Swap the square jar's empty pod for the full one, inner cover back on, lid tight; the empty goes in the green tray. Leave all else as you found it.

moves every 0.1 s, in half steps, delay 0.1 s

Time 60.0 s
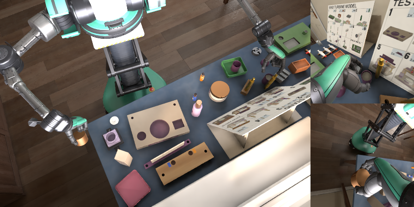C566 R406729313507589454510545589051t515513624i524579625m507580625r490543556l478541551e348669372 L634738396491585448402500518037t515489624i515418626m507456574r490460566l478461559e562672489

L503540484
L502536494
L500522500
hold
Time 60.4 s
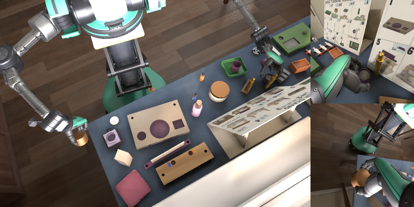C566 R406729313507589454509545589051t515513624i524579625m507580625r490543556l478541551e348669372 L634747393491585448402500518037t515489624i515418626m507456574r490460566l478461559e564676485

hold
Lt500497500i500502500
L500500500t500492500i500508500
Lt500488500i500512500
Lt500489500i500511500
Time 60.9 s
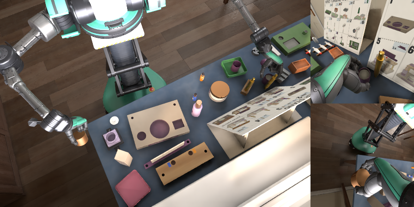C566 R406729313507589454510545589051t515513624i524579625m507580625r490543556l478541551e348669372 L634747393491585448402500518033t515486624i515420626m507456574r490460566l478461559e564676484

Lt500497500
Li501506499
Lt501491498i502512497m500500497r500500498l501500498
Lt502483496i503517495r500500497
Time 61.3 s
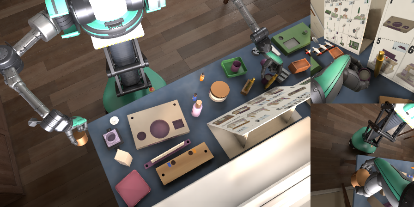C566 R406729313507589454510545589051t515513624i524579625m507580625r490543556l478541551e348669372 L634747393491585448402500518025t515482625i515428626m507456574r490460566l478461559e564676484

Lt501482496i502516496m500500497l501500497
Lt502480496i502517496m500500497r500500497l501500497
Lm500500497r500500497
Lt502481496m500500497r500500497l500500498
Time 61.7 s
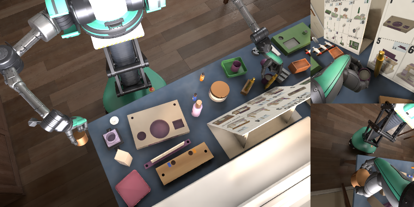C566 R406729313507589454510545589051t515513624i524579625m507580625r490543556l478541551e348669372 L634747393491585448402500518024t515481624i515428625m507456570r490460562l479461556e564676484

Lm500500497r500500497l500500498
L499496502
L499478504m500500497r500499497l500499498
L497458510
L486446521500502500500m500500497l500499498
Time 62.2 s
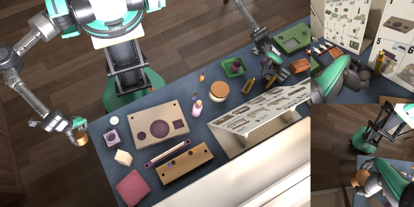C566 R406729313507589454510545589051t515513624i524579625m507580625r490543556l478541551e348669372 L634745394491585448402500518023t515481624i515428625m507456566r490460559l479461553e563675485

L470440531
L455428539500504500500m500499498r500499499l500499499
L440422541500506500500e465446569
L424426526499510502500
